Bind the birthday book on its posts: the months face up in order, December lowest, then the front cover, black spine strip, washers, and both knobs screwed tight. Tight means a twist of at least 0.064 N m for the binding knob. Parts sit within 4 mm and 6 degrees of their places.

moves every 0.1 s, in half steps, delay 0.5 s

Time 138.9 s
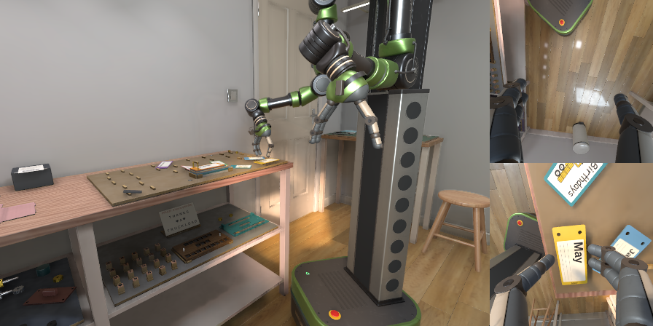C513 R520556553500600500436500576049t500466645i512533646m488533647e590476553 L555518392500600500571500430126t500575645i512426647m488426647e615475450

R502528501
R502520501500498500500
R502514501
R502508501
hold
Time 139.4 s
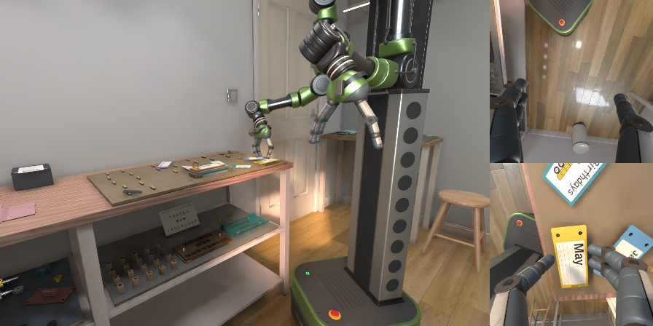C513 R520559553500600500436500576049t500466645i512533646m488533647e589476554 L555518392500600500571500430126t500575645i512426647m488426647e615475450

hold
Rt500504500i500496500m500496500
Rt500505500i500495500m500495500
Ri500495500m500495500
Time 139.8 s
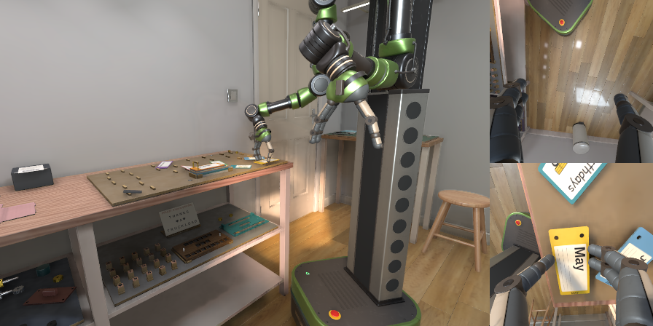C513 R520562553500600500435500576049t500466645i512533646m488533647e588476554 L555518392500600500571500430126t500575645i512426647m488426647e615475450

Rt500505500i500495500m500495500
Rt500505500i500495500m500495500
Rt500499500i500495500m500495500
Rt500501500i500499500m500499500
Rt500506499i500496499m500496499
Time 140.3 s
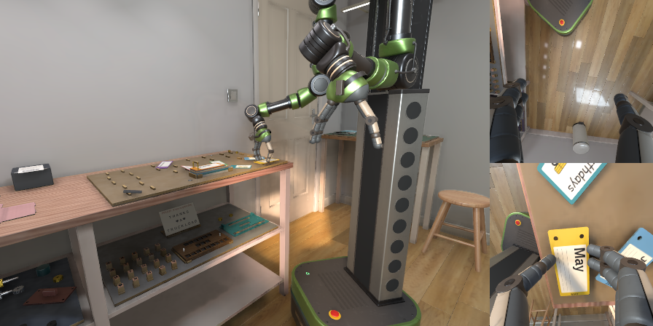C513 R520562553500600500435500576044t500469645i512530646m488531647e588476554 L555518392500600500571500430126t500575645i512426647m488426647e615475450

Rt500511497i500494498m500494498
Rt500513497i500492498m500492498
hold
R502496501
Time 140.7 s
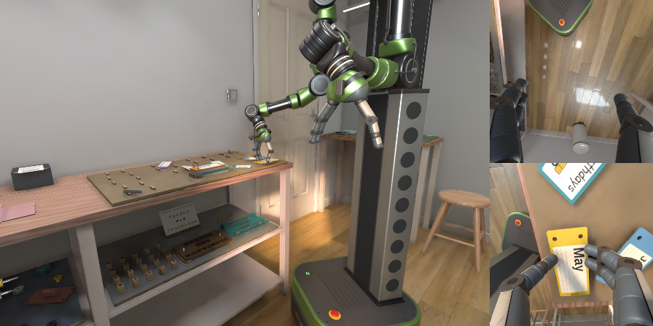C513 R520562553500600500435500576039t500470646i512526647m488526647e588476554 L555518392500600500571500430126t500575645i512426647m488426647e615475450

R502490501
R502482501
R502476501
R502476501
R502476501
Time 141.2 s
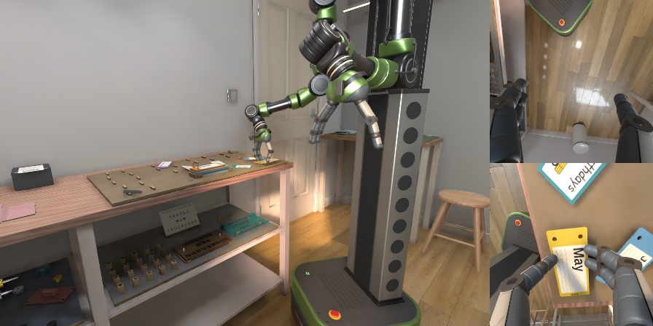C513 R520562553500600500435500576039t500471646i512527647m488527647e588476554 L555518392500600500571500430126t500575645i512426647m488426647e615475450

hold
hold
hold
hold
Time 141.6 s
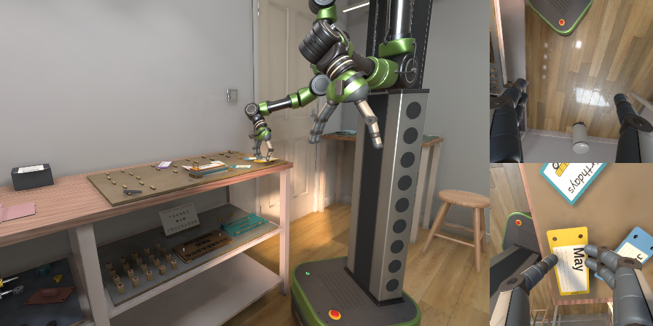C513 R520559553500600500435500576039t500471646i512527647m488527647e589476554 L555518392500600500571500430126t500575645i512426647m488426647e615475450

R494482504500506500500
R483464510499512502500
R463448524501520503500
R444442534501528503500
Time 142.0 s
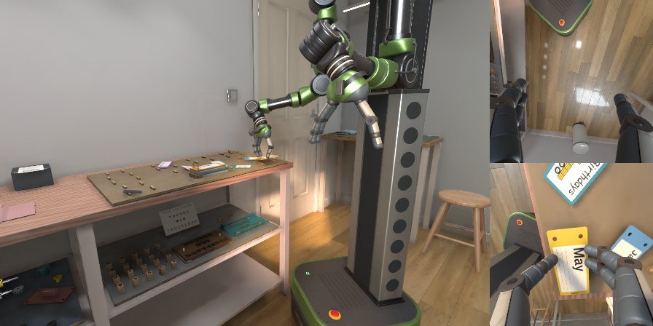C513 R520557553500600500435500576039t500471646i512527647m488527647e590476554 L555518392500600500571500430126t500575645i512426647m488426647e615475450

R432440542501532503500
R430444541500532504500
R440454537500528504500
R455464527501522503500
R476478518
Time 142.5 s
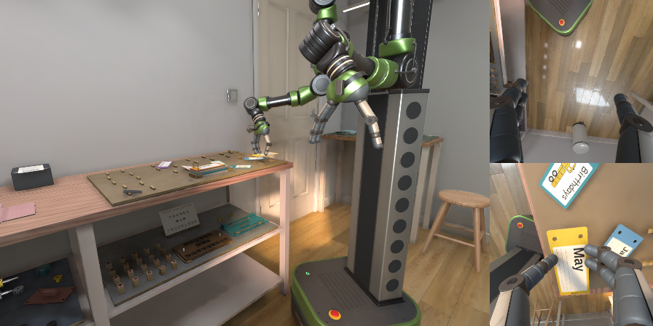C513 R516551555499600500441500581039t500471646i512527647m488527647e587476554 L555518392500600500571500430126t500575645i512426647m488426647e615475450

hold
R499496502499502502500
hold
hold
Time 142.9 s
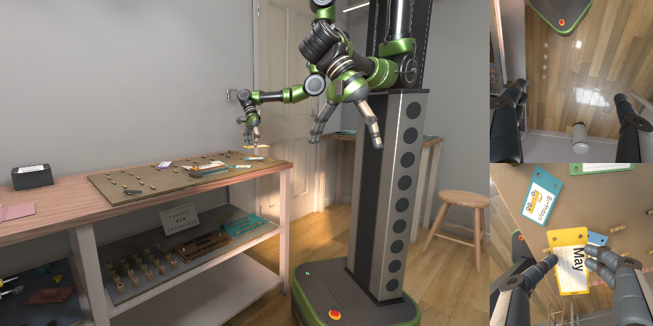C513 R504542562497600501457498590039t500471646i512527647m488527647e580475556 L555518393500600500571500430126t500575645i512426647m488426647e615475450

B501500501
B508503507
B521508517
B534513527
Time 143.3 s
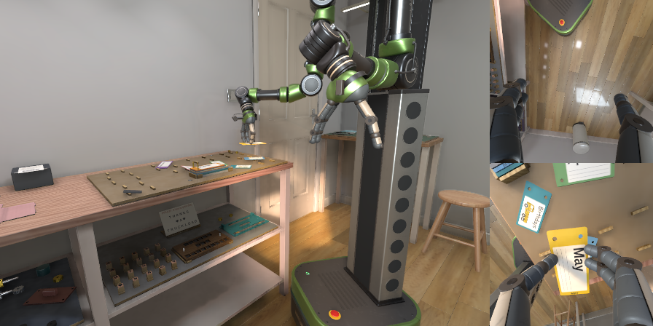C513 R501540564497600501461498592039t500471646i512527647m488527647e579475556 L555518392500600500571500430126t500575645i512426647m488426647e615475450

B541516533
B542517534
B536514530
B524509520
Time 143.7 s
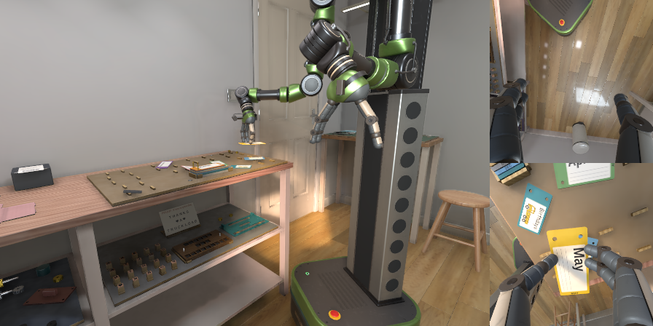C513 R499540562496600500460498591039t500471646i512527647m488527647e574475553 L556518391500600499572500431126t500575645i512426647m488426647e613475448

B511504509
B509502508
B519504516
B533508526
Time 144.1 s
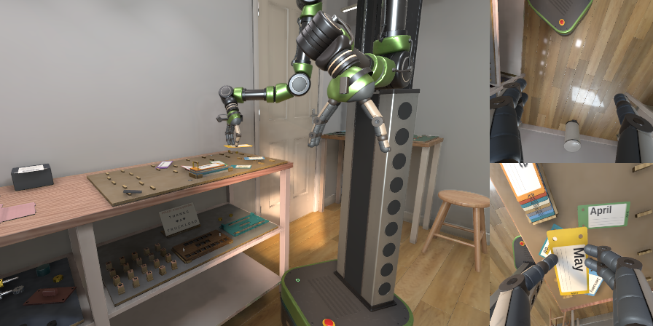C513 R477541539497600500451498587039t500471646i512527647m488527647e554475539 L549519374500600500579500438126t500575645i512426647m488426647e603475438

B542510532
B544511533
B539509529
B527507520
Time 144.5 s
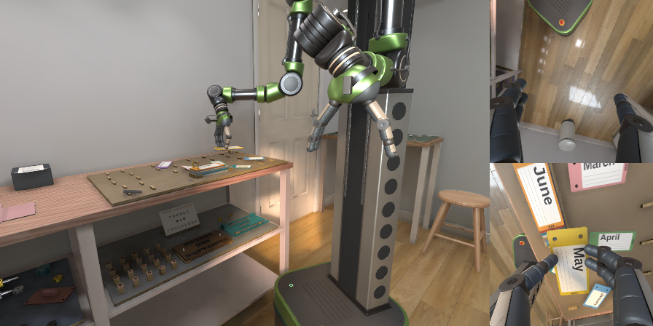C513 R472540531496600500448498585039t500471646i512527647m488527647e548475533 L551518370500600500581500441126t500575645i512426647m488426647e600475435

B511503509
hold
hold
hold
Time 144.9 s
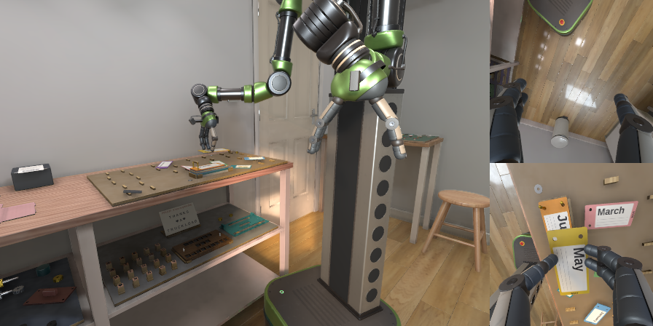C513 R451541509497600500440498580039t500471646i512527647m488527647e527475519 L544519355501600500586499449126t500575645i512426647m488426647e589475425

hold
hold
hold
hold
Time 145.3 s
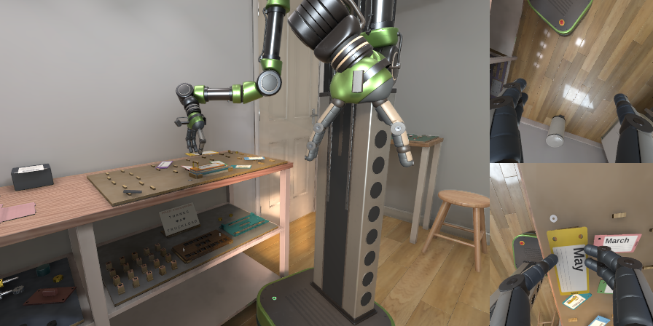C513 R449540503496600500438498578039t500471646i512527647m488527647e526475516 L546518352500600500587500451126t500575645i512426647m488426647e588475424

hold
hold
R505498504500500500500
R500500500
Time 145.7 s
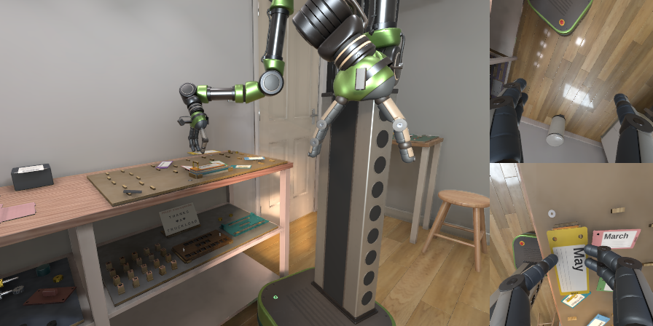C513 R448540504496600500438498578039t500471646i512527647m488527647e525475516 L545518353500600500587500451126t500575645i512426647m488426647e588475424

hold
R503506499
R510518502501498498500
R516530504500496496500
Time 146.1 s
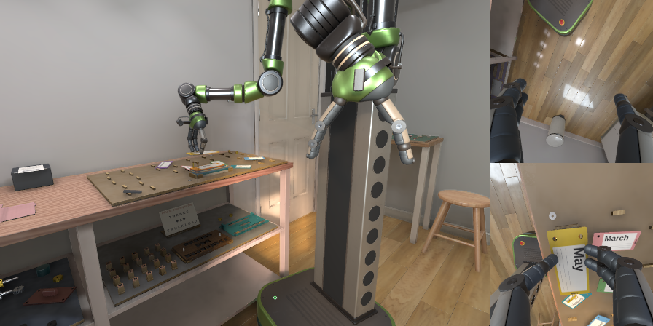C513 R448540503496600500438498578039t500471646i512527647m488527647e525475516 L545518352500600500587500451126t500575645i512426647m488426647e588475424

R512534503500496494500
R506532502
R502524501
R500514500
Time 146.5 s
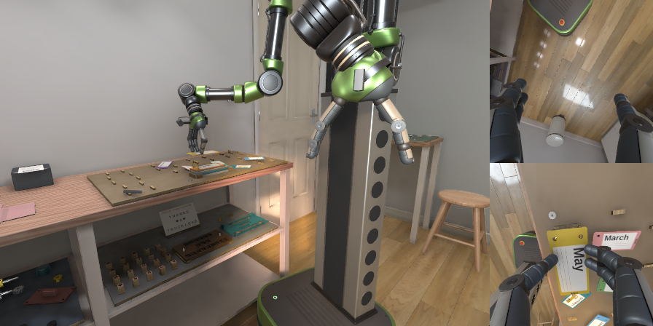C513 R448541503497600500438498578039t500471646i512527647m488527647e525475516 L545519352500600500587500451126t500575645i512426647m488426647e588475423

hold
hold
hold
hold
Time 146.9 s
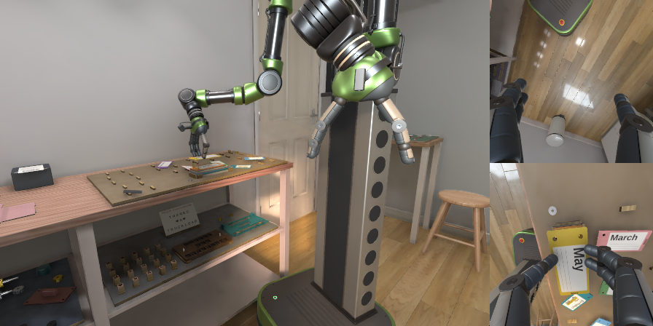C513 R450547503500600500436500577039t500471646i512527647m488527647e523475516 L545518352500600500587500451126t500575645i512426647m488426647e588475423

hold
hold
R502500501
hold
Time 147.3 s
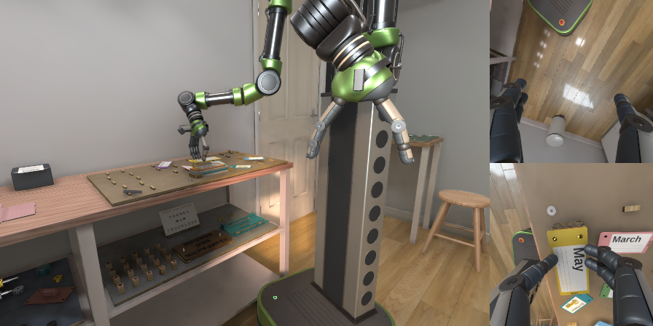C513 R449548503500600500436500577039t500471646i512527647m488527647e523475516 L545518352500600500587500451126t500575645i512426647m488426647e588475423

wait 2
R504498501
R506498502
R504498501500498500500
hold
R502498501
hold
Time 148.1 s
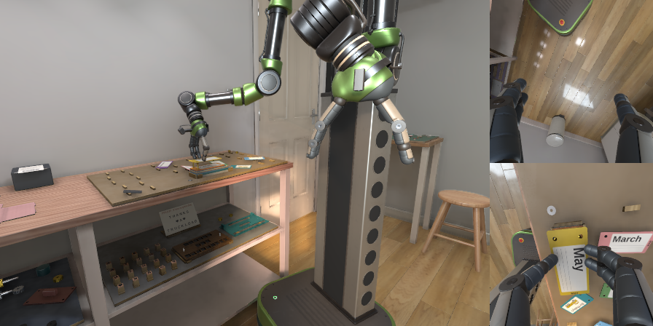C513 R449548503500600500436500577039t500471646i512527647m488527647e523475516 L545518352500600500587500451126t500575645i512426647m488426647e588475423

hold
hold
hold
hold
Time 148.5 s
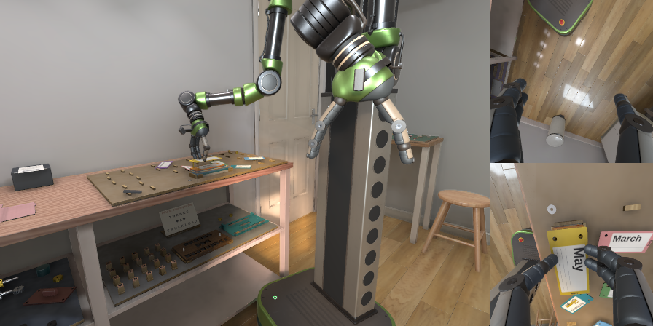C513 R450548503500600500436500577039t500471646i512527647m488527647e523475516 L545518352500600500587500451126t500575645i512426647m488426647e588475423

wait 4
R503500503
R503502503
hold
R502504501
R502506501
R502510501
R502514501
R502522501
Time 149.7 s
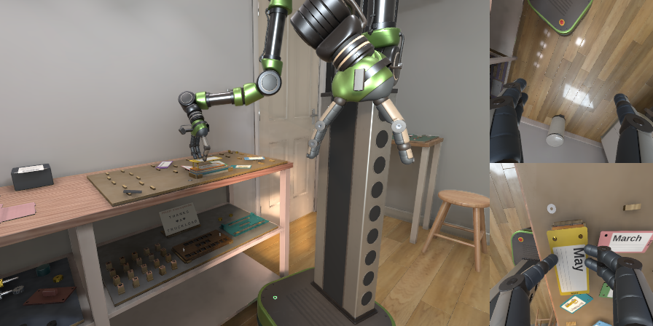C513 R450548504500600500436500576039t500471646i512527647m488527647e523475516 L545518352500600500587500451126t500575645i512426647m488426647e588475423

R502528501
R502524501
R502516501
R502510501
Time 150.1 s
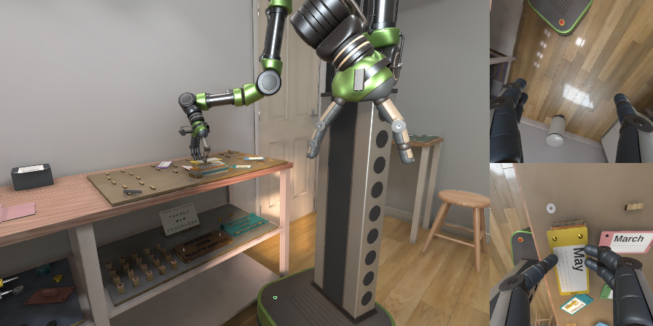C513 R450550504500600500436500577039t500471646i512527647m488527647e523475516 L545518352500600500587500451126t500575645i512426647m488426647e588475423

R502506501t500512497
R502504501t500508498i500495499m500495498
Rt500499499i500502499m500502499
Rt500494500i500507500m500507500
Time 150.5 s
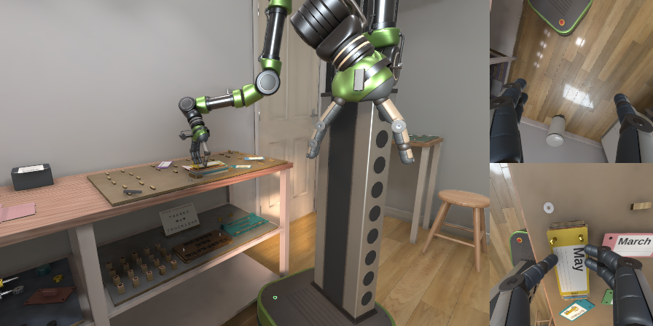C513 R450554504500600500436500576039t500471646i512527647m488527647e522475516 L545518352500600500587500451126t500575645i512426647m488426647e588475423

Rt500492500i500508500m500508500
Rm500506500
Rt500497500i500503500
hold
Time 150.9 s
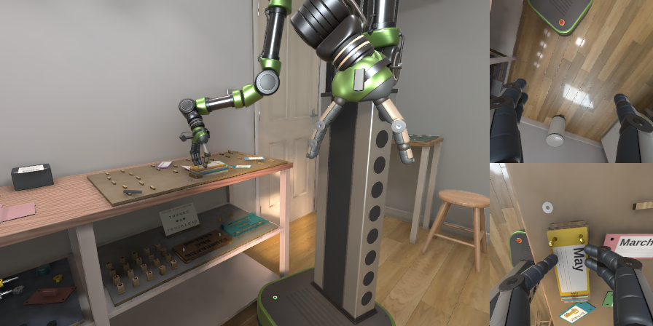C513 R450555504500600500436500577039t500471645i512528647m488528647e521475516 L545518352500600500587500451126t500575645i512426647m488426647e588475423

hold
hold
R502498501
hold
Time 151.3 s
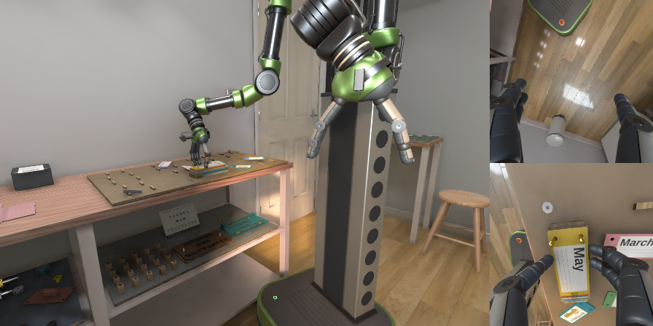C513 R450555504500600500436500577054t500464645i512535647m488535647e521475516 L545518352500600500587500451126t500575645i512426647m488426647e588475423

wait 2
R502474501t500502500i500498500m500498500
R501452503t500506499i500496499m500496499
R498446516500490504500t500502500i500498500m500498500
R494456532502478507500t500506499i500495499m500495499
R485476548503468514500t500498501i500501501m500500501
R477492558504464517500
R475504563505462519500
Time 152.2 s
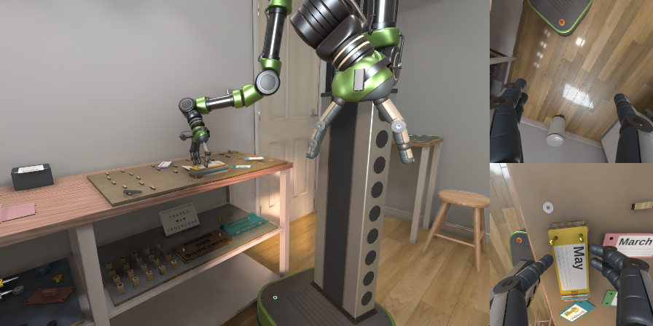C513 R450552504500600500436500576051t500466645i512533646m488534646e523475516 L545518352500600500587500451126t500575645i512426647m488426647e588475423

R480506563508460518500t500499500i500501500m500501500
R486506563510458517500
R491504561512456513500
R497502561512456509500
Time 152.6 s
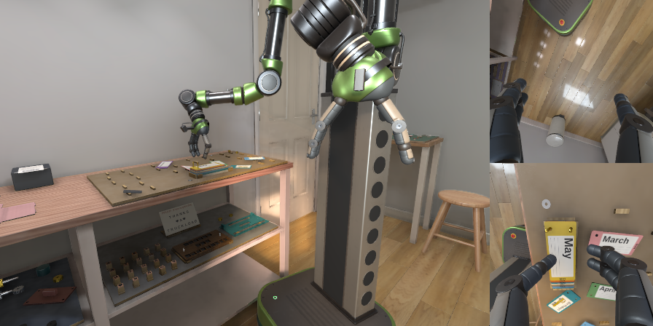C513 R448546511493600501425494565048t500467646i512532647m488532647e523475517 L545518352500600500587500451126t500575645i512426647m488426647e588475423

R503502559512454507500
R508500557511454504500
R512500556511454500500
R517498556510456497500
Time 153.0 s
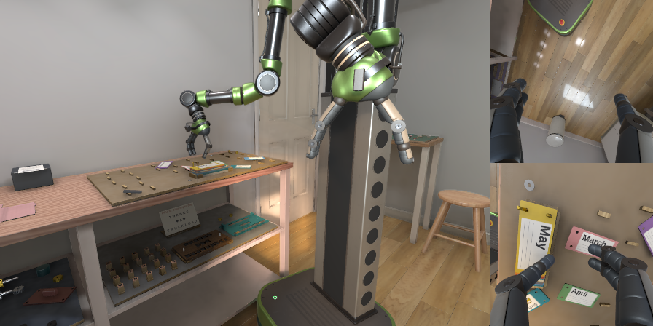C513 R444548522482598503412483544050t500466646i512533647m488533647e523475518 L545518352500600500587500451126t500575645i512426647m488426647e588475423

R524498554511456494500
R529496552510456491500
R535496553509456488500
R541494553506456485500
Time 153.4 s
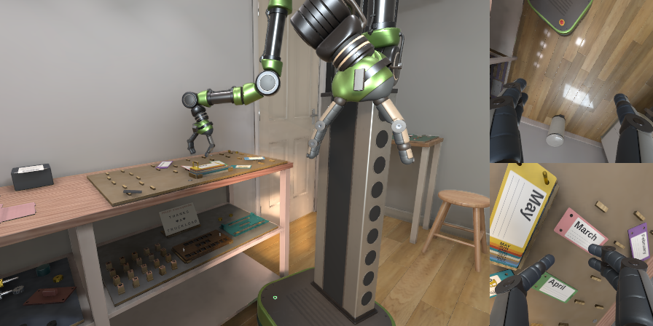C513 R445548532479598503404478517050t500466646i512533647m488533647e524475518 L545518352500600500587500451126t500575645i512426647m488426647e588475423

R546494553505458483500
R553492551502460479500
R559496547500462478500
R554516538499468480500
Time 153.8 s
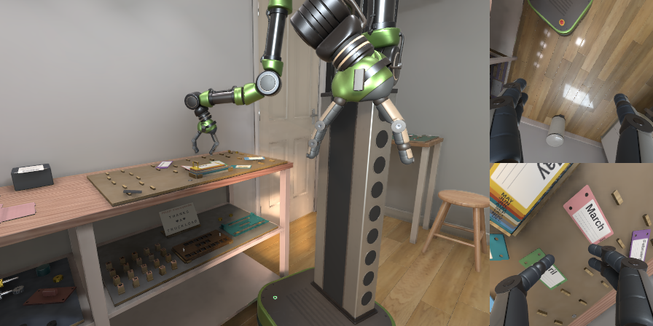C513 R449548541482598503402483490050t500466646i512533647m488533647e525475518 L545518352500600500587500451126t500575645i512426647m488426647e588475423

R543538528500474485500
R526554515
R512556507500494496500
R504542501
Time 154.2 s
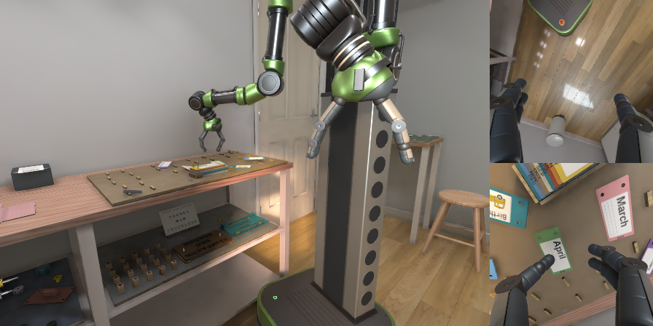C513 R458547550493600501406494466050t500466646i512533647m488533647e527475518 L545518352500600500587500451126t500575645i512426647m488426647e588475423

R502524501
hold
R502502501
hold
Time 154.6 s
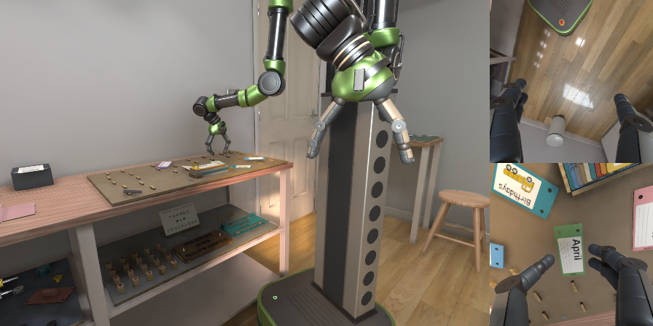C513 R464555554500600500411500455050t500466646i512533647m488533647e527475519 L545518352500600500587500451126t500575645i512426647m488426647e588475423

hold
hold
hold
hold
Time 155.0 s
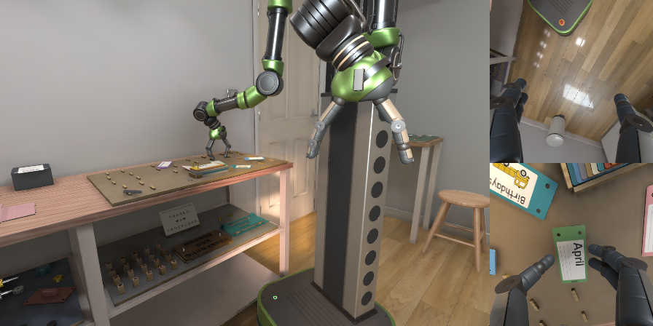C513 R464558554500600500411500455050t500466646i512533647m488533647e525475519 L545518352500600500587500451126t500575645i512426647m488426647e588475423

R502512501500498500500
R502524501
R502530501
R502528501
R502522501
R502514501
R502508501
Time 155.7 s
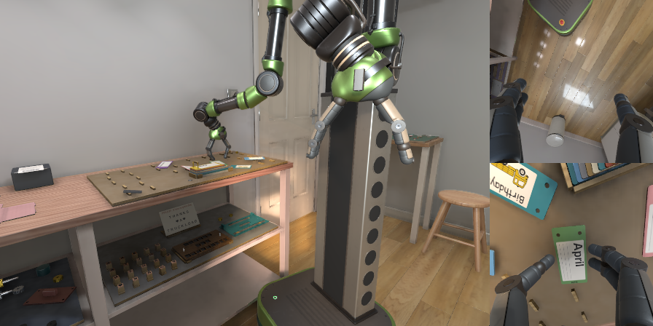C513 R464560554500600500411500455050t500466646i512533647m488533647e525475519 L545518352500600500587500451126t500575645i512426647m488426647e588475423

hold
hold
Rt500504500i500495500m500496500
Rt500505500m500495500
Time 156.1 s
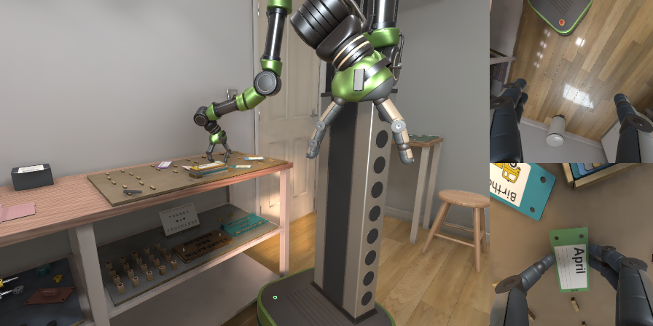C513 R464564554500600500411500455050t500466646i512533647m488533647e523475520 L545518352500600500587500451126t500575645i512426647m488426647e588475423

Rt500505500i500495500m500495500
Rt500505500i500495500m500495500
Rt500505500i500494500m500495500
Rt500505500m500495500
Rt500501500i500499500m500499500
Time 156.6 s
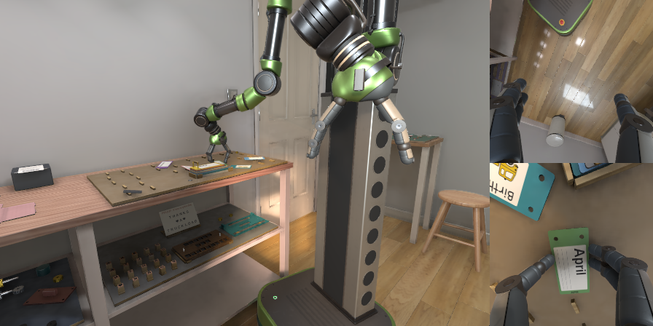C513 R464565554500600500411500455047t500468646i512532647m488532647e523475520 L545518352500600500587500451126t500575645i512426647m488426647e588475423

Rt500504499i500497499m500497499
hold
R502496501
R502490501
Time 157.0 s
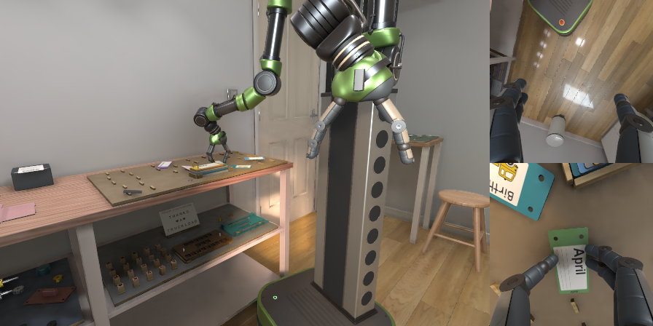C513 R464564554500600500411500455039t500471646i512528647m488528647e523475520 L545518352500600500587500451126t500575645i512426647m488426647e588475423

R502482501
R502478501
R502476501
R502476501
hold
R502492501
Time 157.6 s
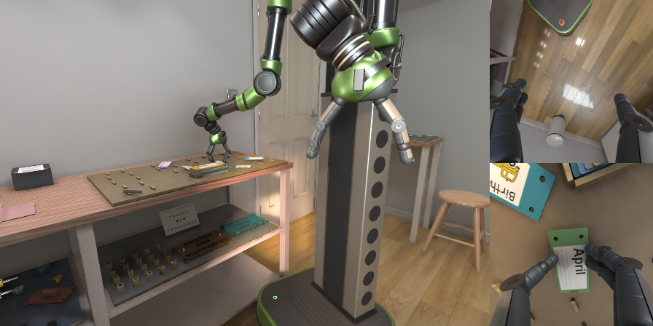C513 R464563554500600500411500455039t500472646i512528647m488528647e523475520 L545518352500600500587500451126t500575645i512426647m488426647e588475423

hold
hold
R503484499500508500500
R501470498500516500500
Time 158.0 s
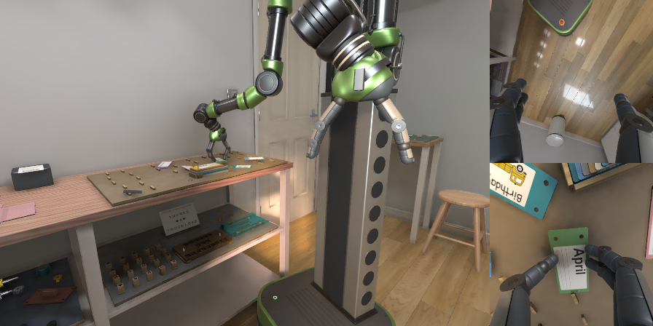C513 R464559554500600500411500455039t500472646i512528647m488528647e525475519 L545518352500600500587500451126t500575645i512426647m488426647e588475423

R493454495500526504500
R483448493501532509500
R463450485502534516500
R446460479504534523500
R440472468503534525500
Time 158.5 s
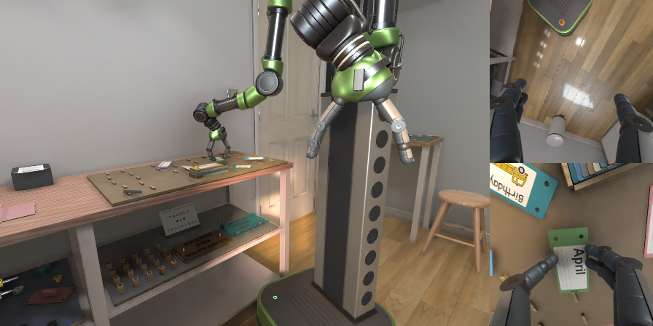C513 R464559554500600500410500455039t500472646i512528647m488528647e525475519 L545518352500600500587500451126t500575645i512426647m488426647e588475423

R444484456501538524500
R454492447496540520500
R463498442493542517500
R470500441490542513500
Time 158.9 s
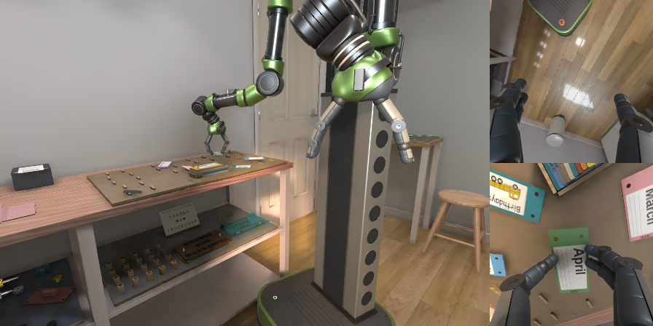C513 R461550553496600501404496472039t500472646i512528647m488528647e526475519 L545518352500600500587500451126t500575645i512426647m488426647e588475423

R477500439490544509500
R482500437488544504500
R488498437487544501500
R493498435487544499500
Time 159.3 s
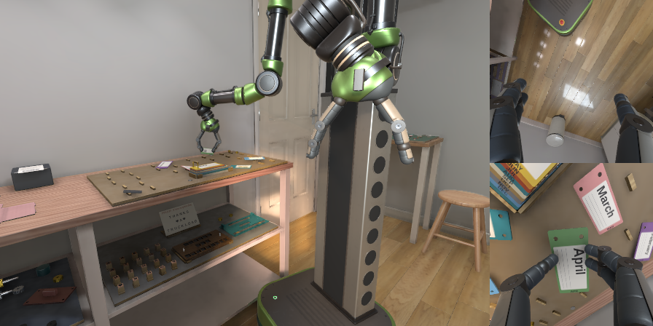C513 R449547545481598505402482496039t500472646i512528647m488528647e524475519 L545518352500600500587500451126t500575645i512426647m488426647e588475423

R498496435487542495500
R505494433488542491500
R510492431487542489500
R517492429489542485500
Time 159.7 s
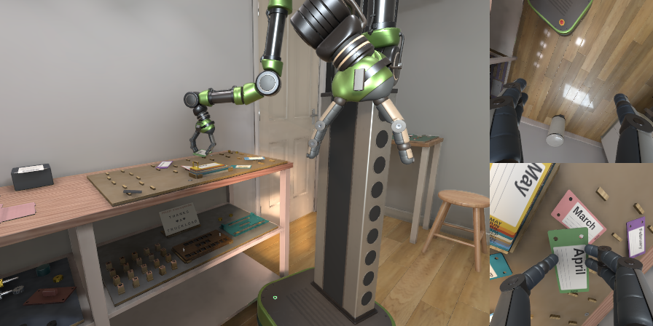C513 R444547534478597505405478523039t500472646i512528647m488528647e523475518 L545518352500600500587500451126t500575645i512426647m488426647e588475423

R523492430490540481500
R529492432491536479500
R532494435494532478500
R525500448496528483500
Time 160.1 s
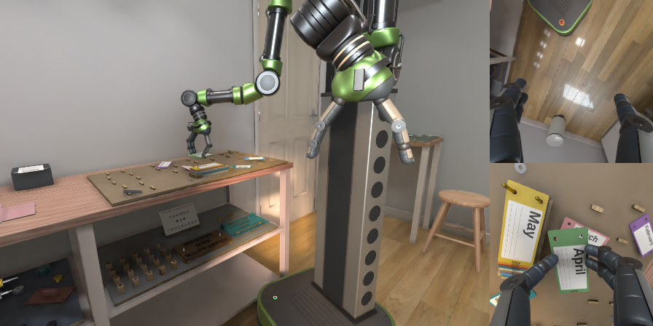C513 R444547522483598504414483548039t500472646i512528647m488528647e523475518 L545518352500600500587500451126t500575645i512426647m488426647e588475423

R512508464497522490500
R505512481
R501510492
R501506498
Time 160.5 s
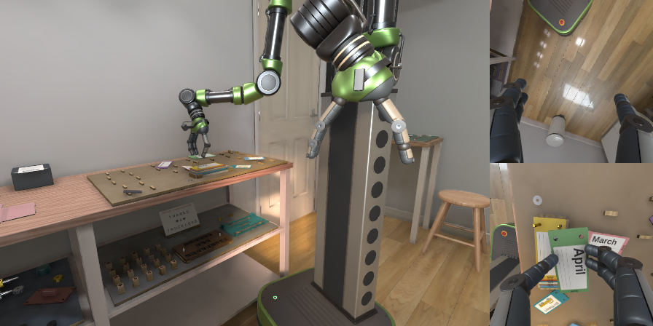C513 R448546510494600501427495568039t500472646i512528647m488528647e523475517 L545518352500600500587500451126t500575645i512426647m488426647e588475423

hold
hold
hold
hold
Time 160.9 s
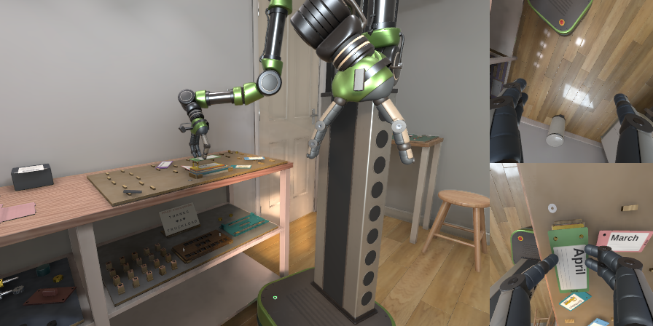C513 R450547503500600500435500576039t500472646i512528647m488528647e523475516 L545518352500600500587500451126t500575645i512426647m488426647e588475423

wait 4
R503500503
R503502503
R504504501
R504504501
R504504501
R502506501
